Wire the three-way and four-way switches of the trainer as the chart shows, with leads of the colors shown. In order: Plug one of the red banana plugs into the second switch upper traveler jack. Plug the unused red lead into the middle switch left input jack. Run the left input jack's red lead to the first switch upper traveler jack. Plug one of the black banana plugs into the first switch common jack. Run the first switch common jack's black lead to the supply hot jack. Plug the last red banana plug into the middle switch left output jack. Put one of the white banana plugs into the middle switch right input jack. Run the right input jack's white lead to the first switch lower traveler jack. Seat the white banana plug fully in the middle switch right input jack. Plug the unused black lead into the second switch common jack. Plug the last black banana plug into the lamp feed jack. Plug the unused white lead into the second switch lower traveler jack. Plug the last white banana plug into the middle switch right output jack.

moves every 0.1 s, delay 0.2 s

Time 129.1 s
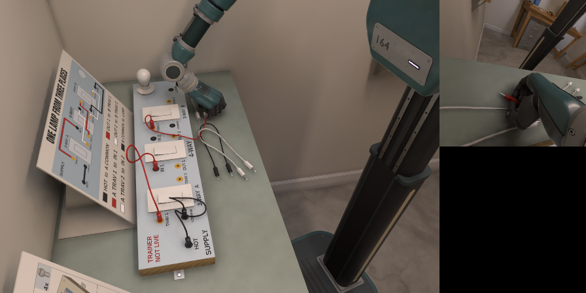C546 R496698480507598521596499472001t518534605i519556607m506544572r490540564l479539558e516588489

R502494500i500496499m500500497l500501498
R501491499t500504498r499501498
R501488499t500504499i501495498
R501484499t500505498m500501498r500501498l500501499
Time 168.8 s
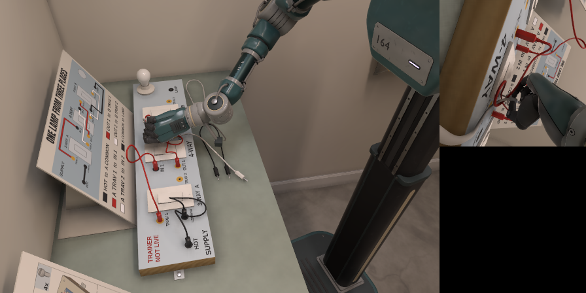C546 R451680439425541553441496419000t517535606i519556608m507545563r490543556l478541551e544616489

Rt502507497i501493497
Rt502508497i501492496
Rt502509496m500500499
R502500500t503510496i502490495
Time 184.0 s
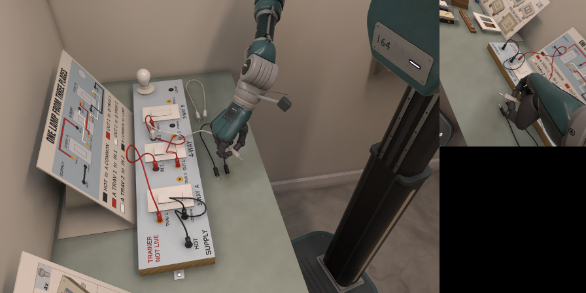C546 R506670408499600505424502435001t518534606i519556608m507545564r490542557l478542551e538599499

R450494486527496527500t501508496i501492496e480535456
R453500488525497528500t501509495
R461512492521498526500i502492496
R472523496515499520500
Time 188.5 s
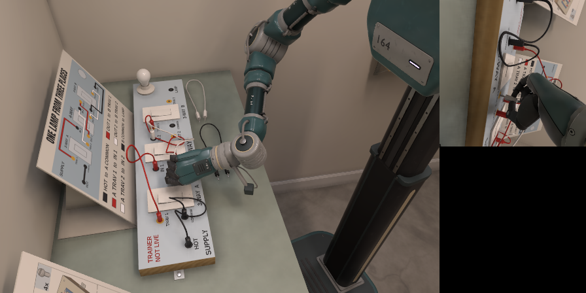C546 R474680401438548562427493432001t518535606i519556608m507545563r490543556l479542551e535629463

R501500500501500501500t501505498i501494497
Ri501495497
Rt501503499
Rt501506497i501494496l500500501
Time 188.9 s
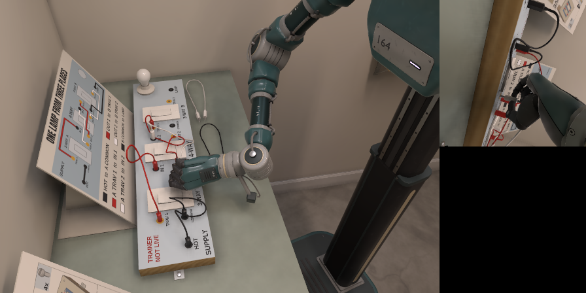C546 R475680401436542564427493432001t518535606i519556608m507545563r490543556l478542551e535629462

R500500501t501511495i501489494m500500501r500500501
R498501502t502517490i503484489
R498503502t503519489i504482488
R500504501t503516491i504484490m500500499r500500499
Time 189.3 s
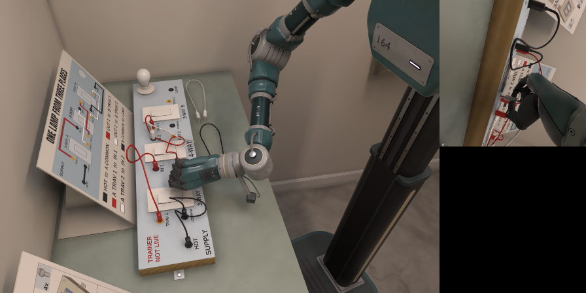C546 R474680401436542564427493432000t518535606i519555608m507545563r490543556l478542551e535629463

R503505499t503518490i504483488l500500499
R505505499t503519489i504482487
R504502499
R503501499t504518489
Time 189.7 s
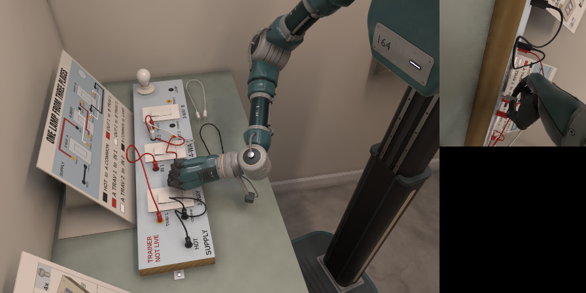C546 R474682401436541564427493432000t517536605i519555607m507545563r490543556l478542551e535630462

hold
hold
R502503500
R502506501
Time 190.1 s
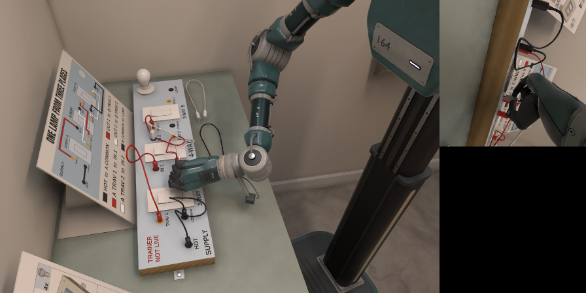C546 R474682401436541564427493432000t518536605i519555607m507545563r490543556l478542551e536630462

R503509502e499500499
R505511502
R506512501
R507512501
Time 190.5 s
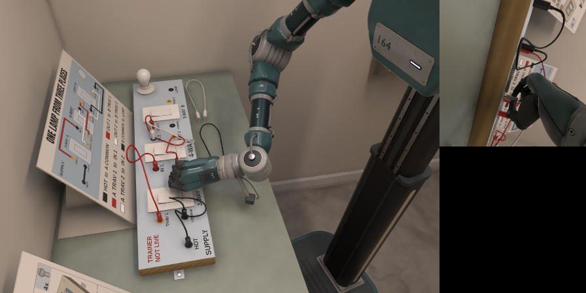C546 R474683401435541564427492432000t517537605i519555607m507545563r490543556l478542551e535630462

hold
hold
hold
R503502499t504514492i504483489
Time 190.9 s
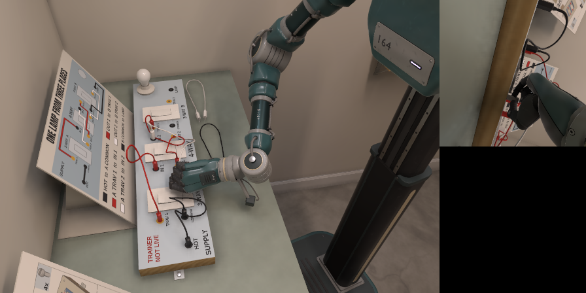C546 R475684401435541564427491432000t516537604i519556608m507545562r490543556l478542551e536630461

R501497498t503512494i503485491
R501496498t503510495i503487492
R501497498t502510495i502488493
Rt502506498i502492496
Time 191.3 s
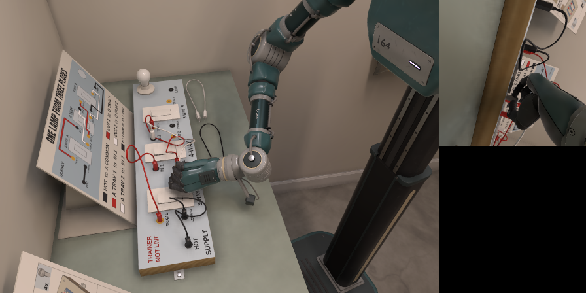C546 R474684401436542564427493432000t517536605i519556608m507545562r490543556l478542551e535630462

Rt501506497
Rt500505498
Rt500502499i500497499
Rt500500499i501500500
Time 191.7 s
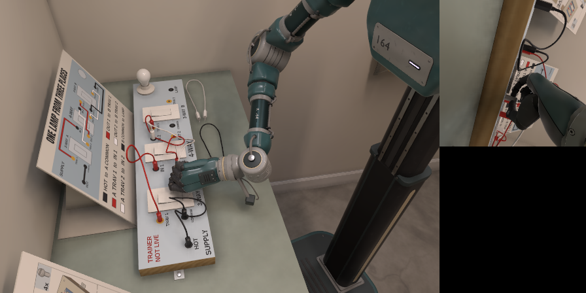C546 R474683401436541564427493432000t517535606i520556608m507545562r490543556l478542551e535630462

Rt500499499i501501499
Rt500498500i501502499
Rt500498500i500502499
Rt500495501i500507500m500499502r500499502l500499501
Rt499493501i498508500m500499506r500497503
Rt500496501m500498507r500498506l500499504
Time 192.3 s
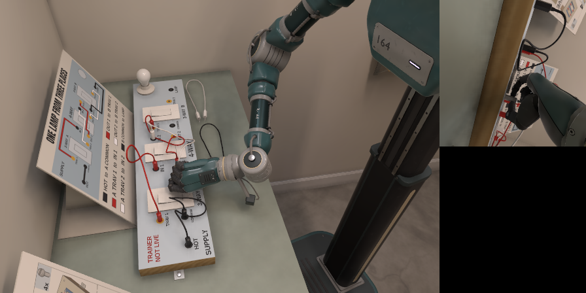C546 R475683401436541564427493432006t517532606i521560608m507545563r490542556l478541551e535630462

Ri498503500m500499507r500499504l502498505
Ri498501500m499500506r500500503l501499506
R504497497r500500502
R507494494r500500502l500500503
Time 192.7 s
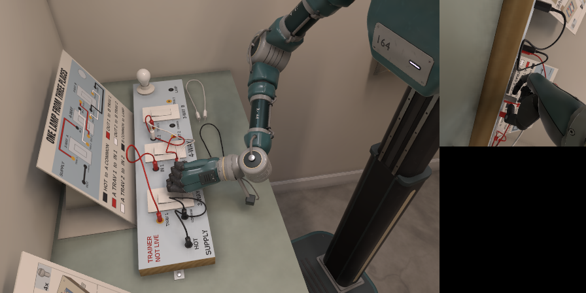C546 R474683401436541564427493432012t517528607i519567608m507543572r490540562l479539556e535630462

R512493489499500499500m500500501r500500502
R515492485497500497500r500500502
R518488484495500495500r500500502
R518485484493500493500r500500502
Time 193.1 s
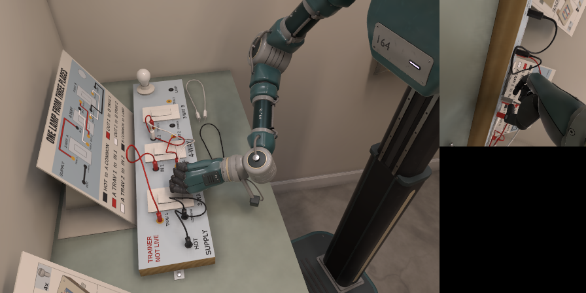C546 R479681397437544563427493432012t517528607i518567608m506543574r490540564l478539559e536631460

R514481487492500492500e498498503
R510480490492501492500e495496505
R505487495495500495500e497497504
R503495498
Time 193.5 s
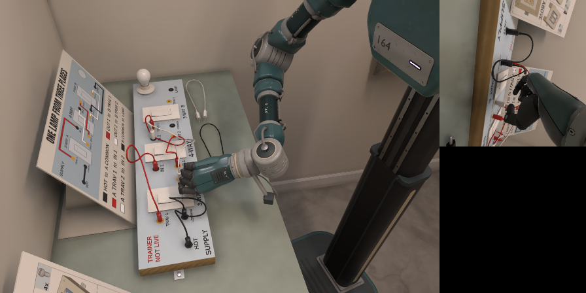C546 R484674391442558558426494433012t517528607i518567608m506543574r490540566l478539559e536630461

hold
hold
hold
hold
hold
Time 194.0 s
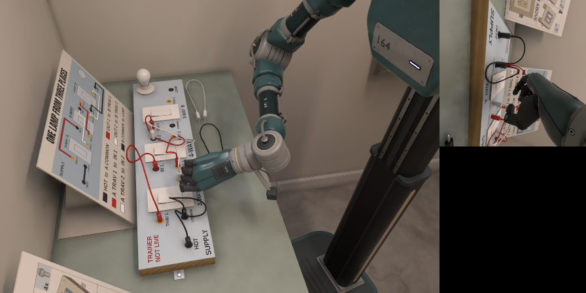C546 R485673391443559557426494433012t517528607i518567608m506543574r490540566l479539559e536630461

R502494499500501500500
R502487499
R499477505499501499500
R494471515499501498500
R484476529499501497500
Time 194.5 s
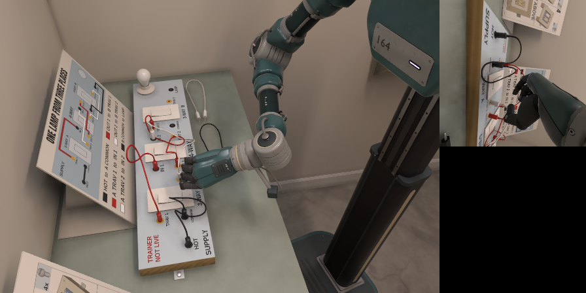C546 R485668391444560557426494433012t517528607i518567608m506543574r490540566l479539559e535630462

R476487539499501497500e490474536
R472495544499502497500e491470538
R472498544499502497500
R473501544499502497500
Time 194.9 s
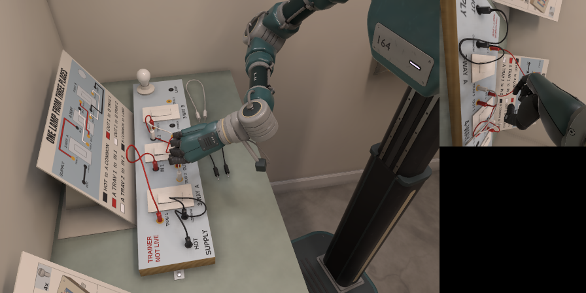C546 R475661406448563557424496435012t517528607i518567608m506543574r490540566l479539559e532620476

R473505543499502497500
R476513538499501497500
R481519531499501497500
R489519518
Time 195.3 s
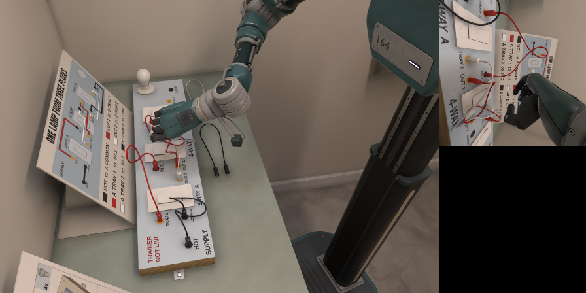C546 R464664424452566557423499437012t517528607i518567608m506543574r490540566l479539559e531609488

R496515507
R501509500
hold
hold
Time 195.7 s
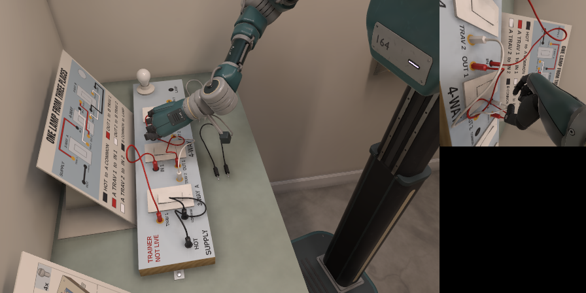C546 R460671429453568557422499437012t517528607i518567608m506543574r490540566l479539559e532608489

hold
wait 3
R496506505504500504500
R491513511508500508500
R490517513511500510500e501510492
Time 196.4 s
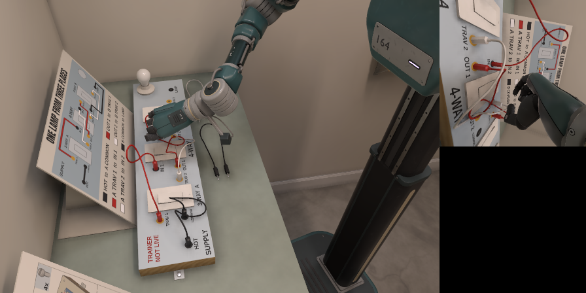C546 R460671429453567557422499437012t517528607i518567608m506543574r490540566l479539559e532609488

R490516512510500509500
R490515511507500506500
R492515511
R494512509
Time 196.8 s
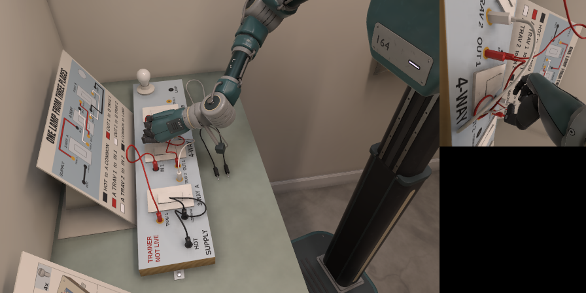C546 R455677435446552566422498437012t517528607i518567608m506543574r490540566l479539559e533613485

R497508506
R499504502
hold
R501499500
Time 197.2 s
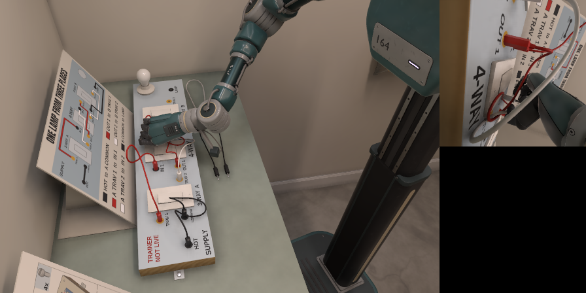C546 R452682439445551567422499437012t517528607i518567608m506543574r490540566l479539559e533614484

hold
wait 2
Rt500505500i500495500
hold
Ri500495500
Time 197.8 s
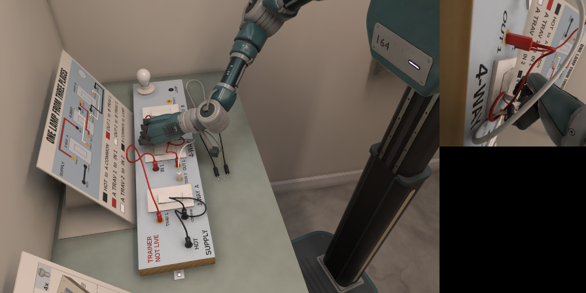C546 R452682439445551567422498437011t517529607i518566608m506543574r490540566l479539559e533614484

Ri501494500
Rt500501500i501494500
Rt500502500i501494500
Rt500503499i500499499
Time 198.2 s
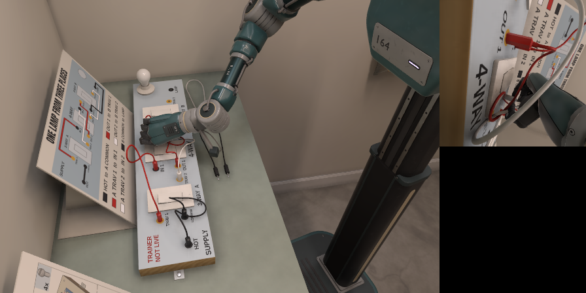C546 R452682439445551567422498437003t517533607i519559609m506543574r490540566l479539559e533614484

Rt500499499i500498499
Rt501507496i501491495m500500499r500500499l500500499
Rt502515492i503483490m500500497r500500497l501500497
Rt503521488i505480486m500500497
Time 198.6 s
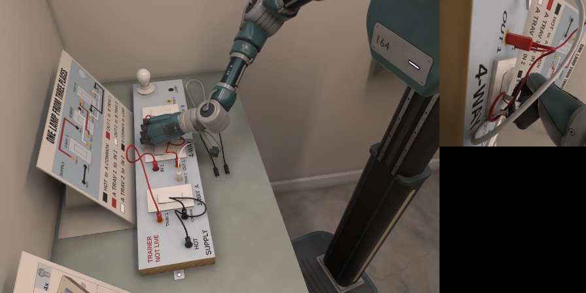C546 R452682439445551566422498437001t518534606i518557608m506543574r490540566l478539559e533614484

Ri505480486m500500497r500500497
Rm500500497r500500497l501500498
Rm500500497l500500498
Rt502519488m500500497r500500497l500500498
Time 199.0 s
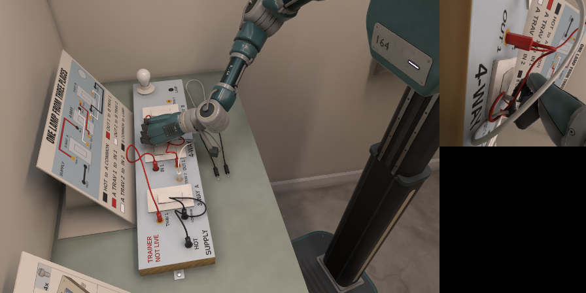C546 R452682439445551567422498437000t518536605i519555608m506543570r490540562l479539556e533614484

Rm500500497r500500497l500500498
hold
Rt503519488m500500497r500501498l500501498
R501498499
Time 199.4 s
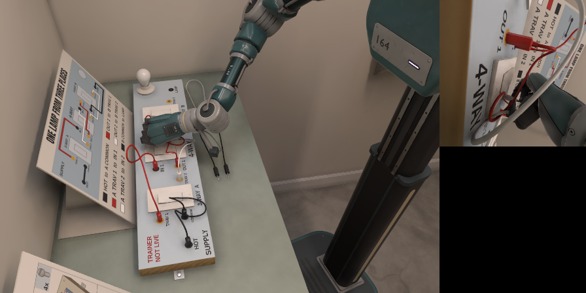C546 R452682439445551567422498437000t518536605i519556608m506543566r491540559l479539553e533614484

R501497499
R501496499i505479486m500501499r499501499l500501499
hold
R502496499
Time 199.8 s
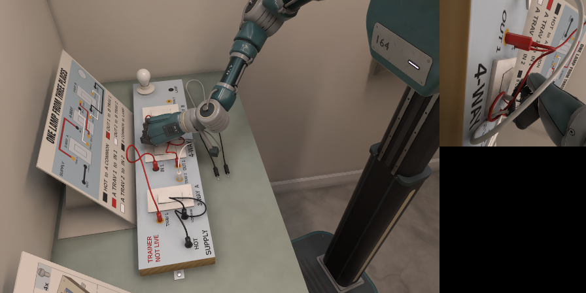C546 R452682439445551567422499437000t519536606i519555608m506544564r490541557l479540552e533614484

Rt502520487i505479485m500501499r500501499l500501499
hold
hold
R501499499t501517490i504482487r500501499
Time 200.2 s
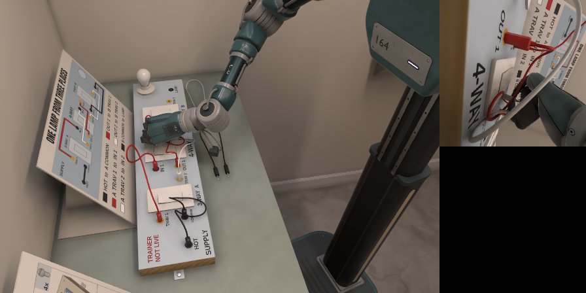C546 R452682439445551567422499437000t519536606i519555609m506545563r490542556l478542551e533614484

R501502500t500513493i503485491
R500504500t500510495i503488493
R500505501t500508496i502490494
R501505501t501506497i502491495
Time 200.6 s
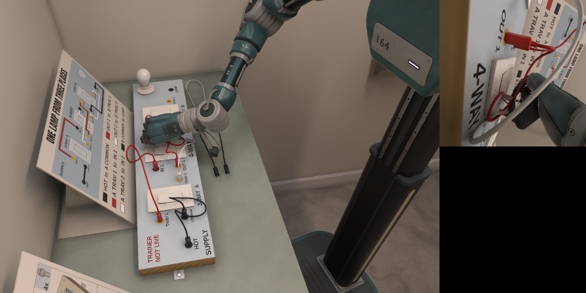C546 R452682439445550567422498437000t518536606i518555609m506545562r490543556l478542550e533614484

Rt501505498i502492496
Rt501505499i501493497
Rt501504499i501494497m500500501r500500501l500500501
Rt501506498i501492496m500499502r500500502l501499502
Rt501513494i502486491m500499503r500499502
Rt503520489i504480486
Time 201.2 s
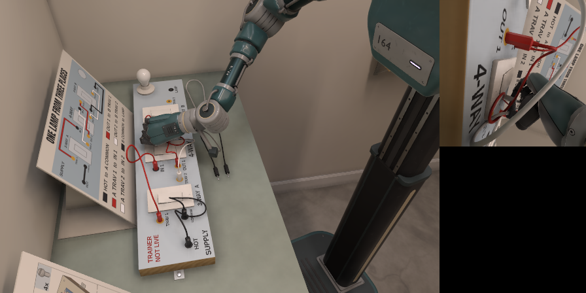C546 R452682439445551566422498437000t517535606i519555609m506545563r490543556l478542551e533614484

Rt503522488i504479484m500501500
Ri504479484m500501498r499501499l500501499
R502502500
R502501500t504521487r500501498
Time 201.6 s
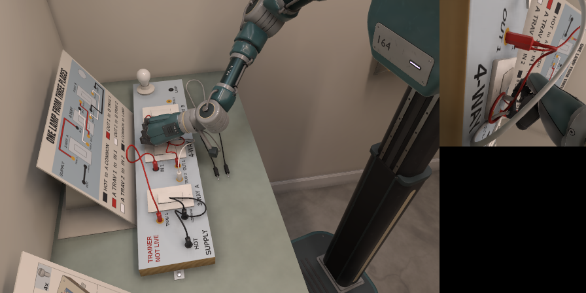C546 R452682439445551566422498437000t517536605i519555609m506545565r490542558l479541552e533614484

R502499501
R502498501
hold
hold
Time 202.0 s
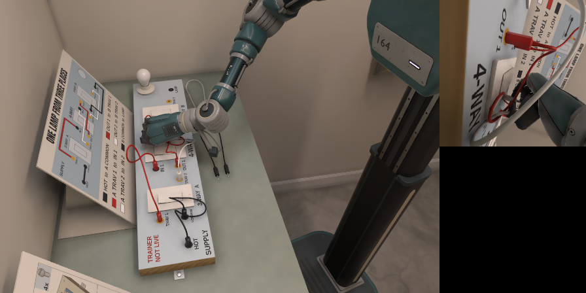C546 R452682439445551566422498437000t518536606i519555609m506545563r490543556l478542551e533614484

R501498500500498500500
R501497500500495500500
R501496500500491500500
R501495499500489501500
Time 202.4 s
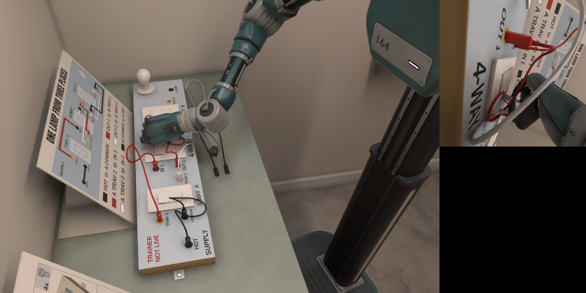C546 R452682439444551565424499436000t518536606i519555609m506545563r490543556l478542551e533613485

R501495499500492501500
hold
R501496499500499500500
hold
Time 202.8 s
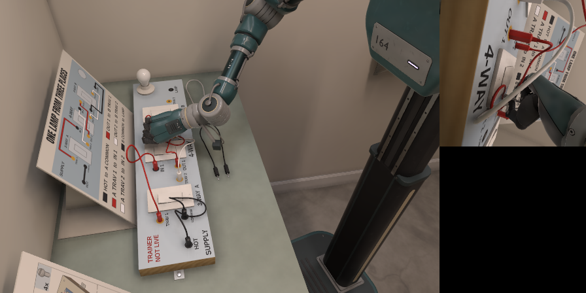C546 R451681439436550558432498427000t518536606i519555609m506545563r490543556l478542551e533610489

hold
R501500500500497500500
R501501500500494500500
R501501500500489500500
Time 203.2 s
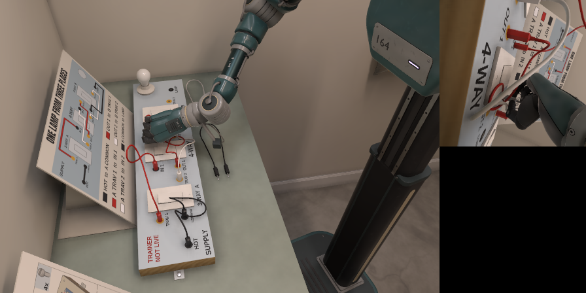C546 R451681439436550558432498426000t518536606i519555609m506545563r490543556l478542551e533609489

R502501499500485500500
R502501500500483500500
R501501500500481500500e499484511
R501501499500481500500
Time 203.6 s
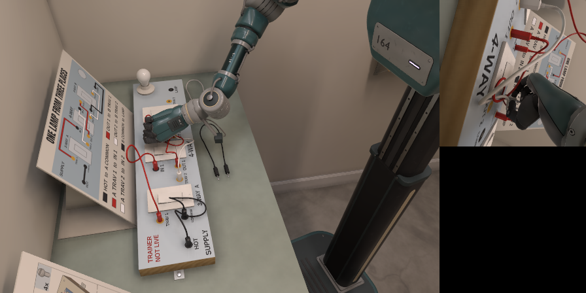C546 R451681438426550546446498416000t517536606i519555609m506545563r490543556l478542551e534605493

R502500499500481500500
R502500500500482500500
R501500500500483500500
R501500500500485500500
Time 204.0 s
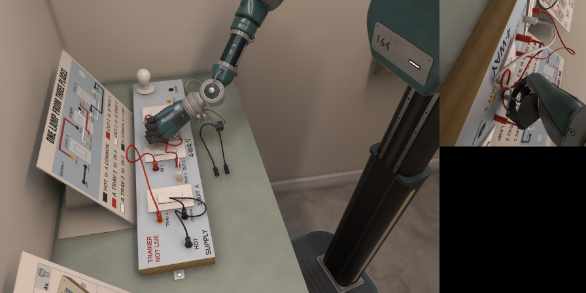C546 R450681437416549524471497404000t517536606i519555609m506545563r490543556l478542551e534599497

R502500500500487500500
hold
R501500499500497500500
hold
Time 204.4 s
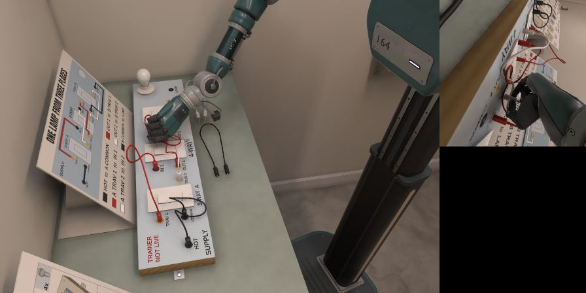C546 R450681436413549506492497400000t517536606i519555609m506545563r490543556l478542551e533596498

hold
hold
R502499499t502515492i503485490m500499502r500499502l500499501
R502495499t501504498i501498496m500499507r500499504l501497503
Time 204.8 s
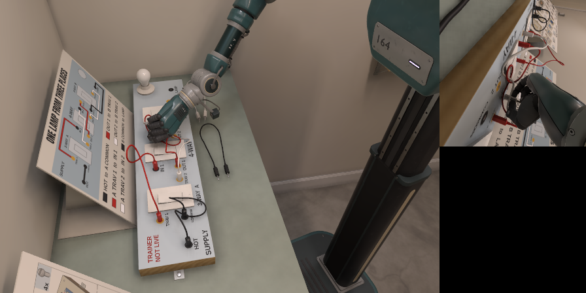C546 R450681436413549505493497400000t517536606i519555609m506545563r490543556l478542551e533596498

R503490499t500495501i499508499r500497507l501498507
R504484499t500493501i499509499m500500506r500498507
R505482498t499492501i498509499m500500502l500500504
R505486498t500496500i499504500m500500502
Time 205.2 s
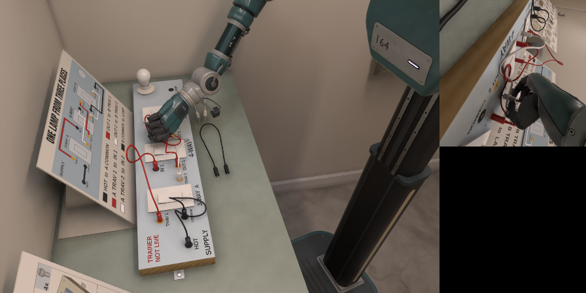C546 R451677436413549505493497400006t518532606i518562608m506544570r490540563l479539557e534594500

R504490498t500499500i500501500m500500503r500500502l500500501
R503494499t500501500i500499501l500500501
R502497499
Ri500499500
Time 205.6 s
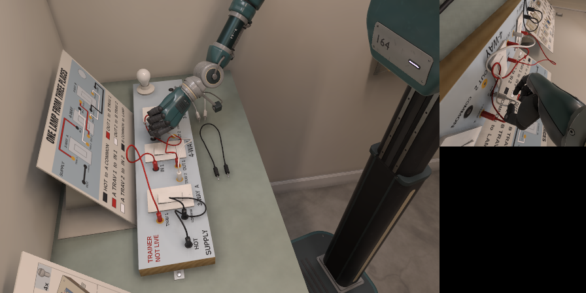C546 R452673436413549505493497400011t518529606i518566608m506544574r490540566l479539559e534591502

hold
hold
hold
hold
R502498498
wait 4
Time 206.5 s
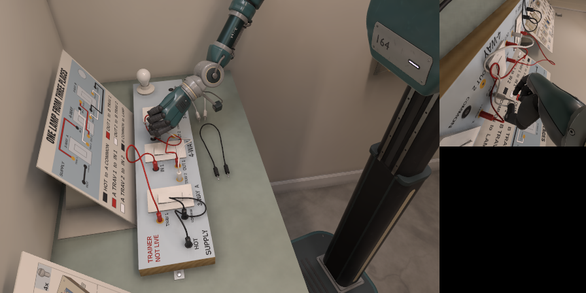C546 R452673436413549505493497400010t518529607i518565608m506544574r490540566l479539559e534590502

hold
R501499499
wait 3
R510501500
R518505501
R521511502501500500500
R517516501
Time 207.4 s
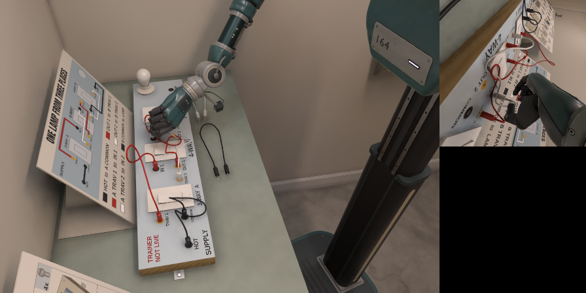C546 R455674436413549505493497400010t517529607i518565608m506544574r490540566l479539559e535590502

R512519500
R509518500
R513511503
R520504506
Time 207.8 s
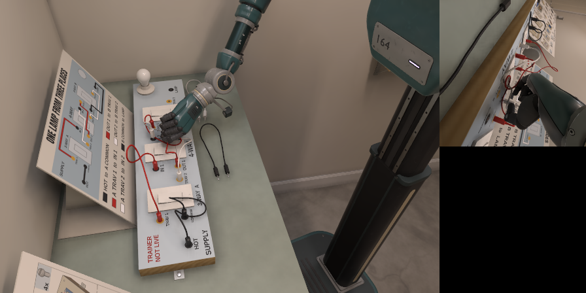C546 R460681437413549505493498400010t518529607i518565608m506544574r490540566l479539559e536594501

R524500508
R522499508
R514498505
R507496502i500499500
